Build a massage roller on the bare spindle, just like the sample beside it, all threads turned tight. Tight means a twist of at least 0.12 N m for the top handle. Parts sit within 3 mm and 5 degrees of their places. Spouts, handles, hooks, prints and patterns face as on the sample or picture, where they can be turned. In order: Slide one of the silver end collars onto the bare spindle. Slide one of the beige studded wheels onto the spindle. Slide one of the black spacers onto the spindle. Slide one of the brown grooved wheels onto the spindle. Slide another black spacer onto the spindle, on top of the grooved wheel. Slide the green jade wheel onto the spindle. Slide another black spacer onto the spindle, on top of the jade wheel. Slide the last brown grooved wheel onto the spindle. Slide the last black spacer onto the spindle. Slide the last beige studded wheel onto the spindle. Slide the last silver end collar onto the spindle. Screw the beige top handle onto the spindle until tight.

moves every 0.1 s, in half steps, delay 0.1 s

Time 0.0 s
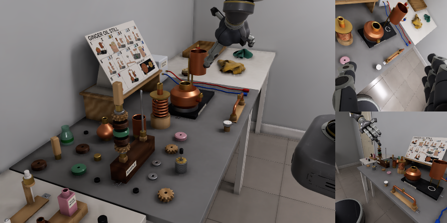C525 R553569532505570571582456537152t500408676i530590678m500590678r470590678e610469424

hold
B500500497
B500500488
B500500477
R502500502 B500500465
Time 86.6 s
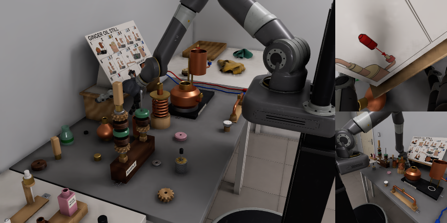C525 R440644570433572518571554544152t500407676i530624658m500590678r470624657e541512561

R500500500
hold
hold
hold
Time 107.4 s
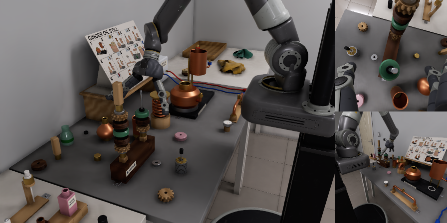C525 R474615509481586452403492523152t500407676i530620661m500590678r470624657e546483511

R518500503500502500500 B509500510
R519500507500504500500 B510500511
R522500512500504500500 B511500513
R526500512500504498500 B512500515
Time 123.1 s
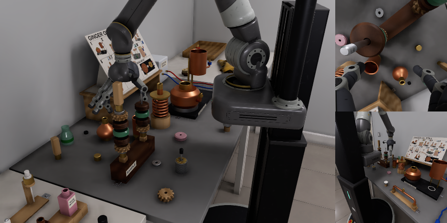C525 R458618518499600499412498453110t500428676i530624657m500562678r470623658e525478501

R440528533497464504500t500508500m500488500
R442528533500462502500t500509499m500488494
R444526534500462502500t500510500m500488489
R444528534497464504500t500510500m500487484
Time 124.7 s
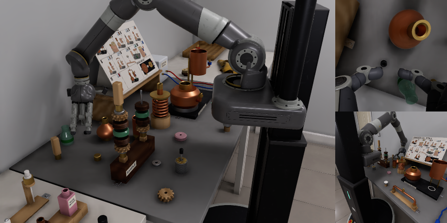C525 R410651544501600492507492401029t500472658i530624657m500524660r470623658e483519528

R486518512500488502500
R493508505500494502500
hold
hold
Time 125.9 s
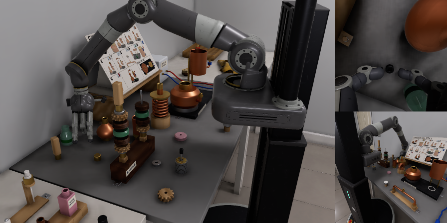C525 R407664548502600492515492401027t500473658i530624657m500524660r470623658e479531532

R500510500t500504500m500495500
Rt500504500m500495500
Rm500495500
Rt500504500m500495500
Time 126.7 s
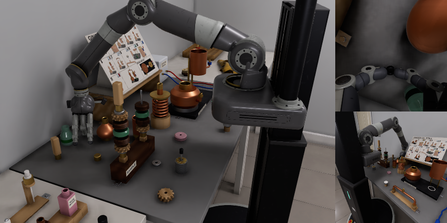C525 R407666548501600492515492401013t500480658i530624657m500515660r470623658e478532533

Rt500503498i500494505m500494497r500496504
Ri500492506m500493497r500496503
Rt500504498i500492506r500494505
Rt500505498i500492506m500492496r500495504
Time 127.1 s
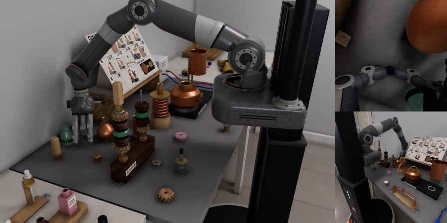C525 R407666548501600492515492401012t500479658i530618662m500515660r470617664e478532533

Ri500492505r500496503
R500498500i500492505m500491496r500496503
R502486498i500492505r500496502
R505470493500504500500i500492505
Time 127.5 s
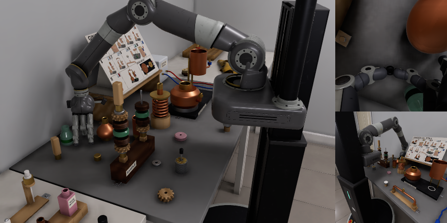C525 R407666548501600492515492401012t500479658i530608669m500515660r470611668e478532533

R511450481500512500500i500492504r500498501e514454478
R519436473500520500500i500492504r500494504e519438469
R526426464500526500500
R535424459500532498500
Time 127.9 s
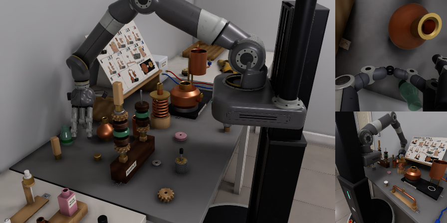C525 R410653543500600492503492400012t500479658i530597675m500515660r470605672e482522528

R539428458500536498500i500498501r500499500
R543432460500536498500
R546438465498534498500
R549440469498534498500r500497501
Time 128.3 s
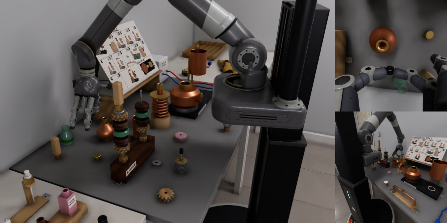C525 R418639535498600492479492402012t500479658i530595676m500515660r470602674e491505520

R553444474500536498500
R554446476500534498500r500496502
R556448478500534498500r500496502
R558450481500534498500
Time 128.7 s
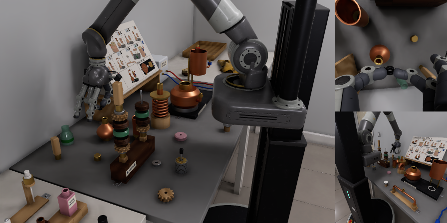C525 R431625528495600493451492413012t500479658i530595676m500515660r470598675e503491513

R560450481498534498500
R559452483498536498500
R561452483500536498500
R562452481500534498500
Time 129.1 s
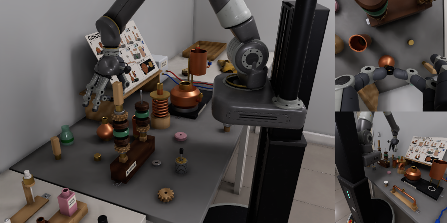C525 R445614525493600494429491430012t500479658i530595676m500515660r470596676e519481508

R562452481500534498500
R560452481500534498500
R560452479500534498500
R561454475500534498500
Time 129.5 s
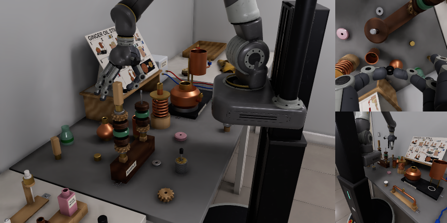C525 R457604521492600496414491449012t500479658i530595676m500515660r470596676e537473506

R552460476500530498500
R544468479500524498500
R531480483500518498500
R518488489500510498500
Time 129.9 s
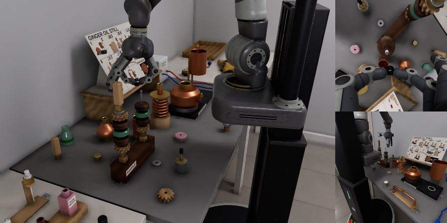C525 R469595516491600498405491471012t500479658i530595676m500515660r470596676e555469509

R509494495500504498500
hold
hold
hold
R502500484
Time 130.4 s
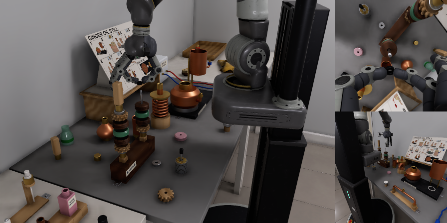C525 R472594515492600498403492475012t500479658i530595676m500515660r470596676e559469509

R507502471
R509508469
R506516475498500500500
R502518486
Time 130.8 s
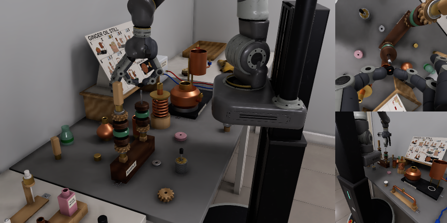C525 R473595510492600499403492475012t500479658i530595676m500515660r470596676e559469509

R501514496
R502514500
R502518500
R500532500
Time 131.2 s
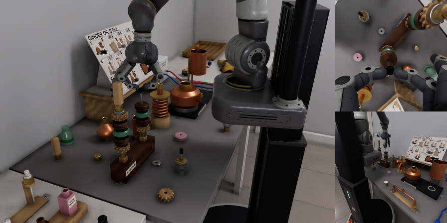C525 R474598508492600498403492475012t500479658i530595676m500515660r470596676e557469508

R500544500
R500540502
R500530500
R500522500
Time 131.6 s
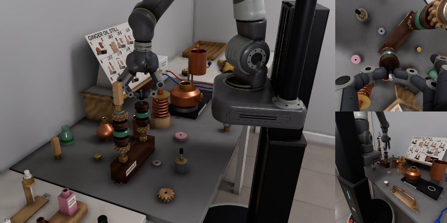C525 R474606508492600498403492476012t500479658i530595676m500515660r470596676e551469507

R500514500t500504498m500493496r500499500
R500506500t500501500m500498499
Rt500499500m500501500r500501500
Rt500498500m500503500r500501500
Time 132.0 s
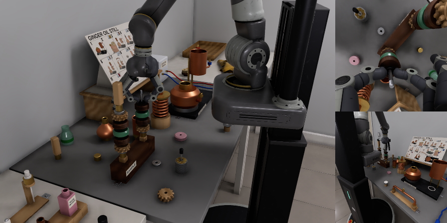C525 R474610508492600498403492476012t500479658i530595676m500514660r470595676e548470506

Rt500496500m500504500
Rt500496500i500513493m500507500r500513493
Rt500498500i500520489r500520488
Ri500520488r500520487
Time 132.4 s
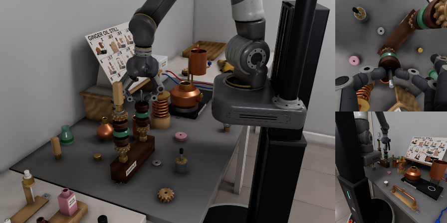C525 R474610508492600498403492476019t500476658i530598675m500519660r470599675e548470506

Ri500516489r500513490
Ri500510492r500510492
Rt500498500i500507494m500502500
R500494500r500504496
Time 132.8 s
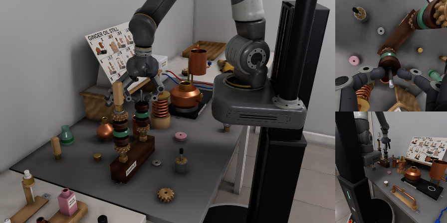C525 R474610508492600498403492476024t500475658i530621660m500522660r470620661e548470506

R500488500
R500488500r500501499
R500490500
R500494500
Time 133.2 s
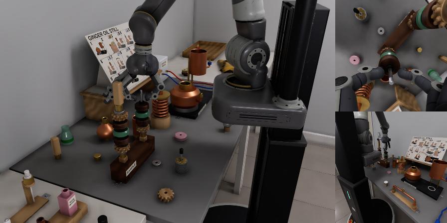C525 R474608508492600498403492475027t500474658i530624657m500524660r470624657e549470506

hold
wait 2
Rt500492508m500508507
Rt500475518m500528518
Rt500452520m500551518
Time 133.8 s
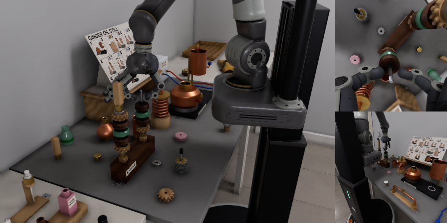C525 R474607508492600498403492476031t500472660i530624657m500526662r470624657e550470506

Rt500447510m500555508
Rt500462502
Rm500517497
Rt500489497
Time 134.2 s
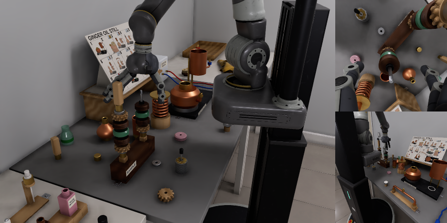C525 R474607508492600498403492476144t500419679i530624657m500585679r470624657e550470506

hold
R502498500t500500499m500496500
R514494498498498500500t500510499m500488500
R533490497494494497500t500510499m500488500
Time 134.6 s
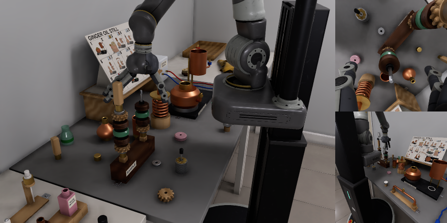C525 R474607508492600498403492476152t500410677i530624657m500589678r470624657e550470506

R556482493486490496500t500510499m500489499
R572476483483486493500t500507499m500489499
R578470466481480491500t500507500m500489500
R577468445478478486500t500507500m500488500e565502524
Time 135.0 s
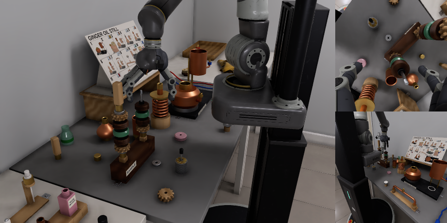C525 R485603506495599489405492469127t500422676i530624657m500572678r470624657e562468510

R566470427480478487500t500507500m500487500e543504521
R554480413482478485500t500508500m500488500
R537500405482482485500t500508499m500488500
R520524402482488485500t500509499m500488500
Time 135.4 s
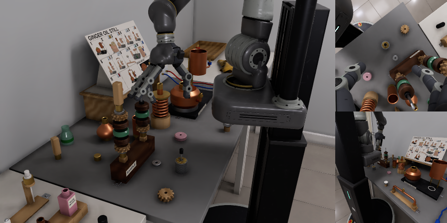C525 R500597491507597475411495454103t500430676i530624657m500557678r470624657e572469514

R504552412484494487500t500509500m500488500
R493574426485502490500t500509500m500495500
R488588437485510490500t500510500m500496500
R484594445487512492500t500510500
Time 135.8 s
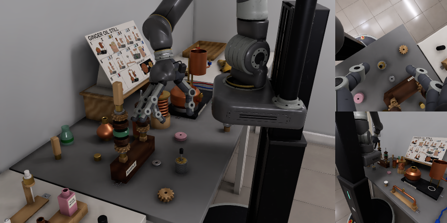C525 R503605473517593467414497449083t500439676i530624657m500545678r470624657e555469505

R481596452487514494500t500510500
R481598454486516496500t500501500m500497500
R483598453488516496500t500503500i500497503m500492499r500496503
R485596453490516496500t500505500i500500499m500500501r500501500e391570462
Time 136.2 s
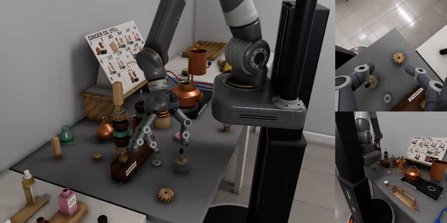C525 R500626461520588457410499457070t500450676i530624657m500543678r470624657e526478492

R487586455490516496500t500505500i500501499m500502500e405570471
R490572462492514499500t500501500e424562482
R492550472494510499500t500503500e447546488
R497532481496506499500m500501500
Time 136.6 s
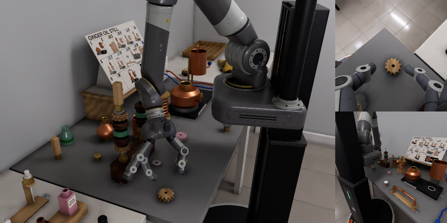C525 R497645450519584449406501467064t500453676i530624657m500541678r470624657e506493485

R497516491
R500506498
hold
hold
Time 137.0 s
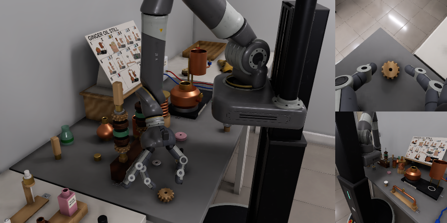C525 R496651447517582446405500470063t500455676i530625657m500542678r470625657e501497484

R500512500
R498526500498502500500
R498534500
R500534500
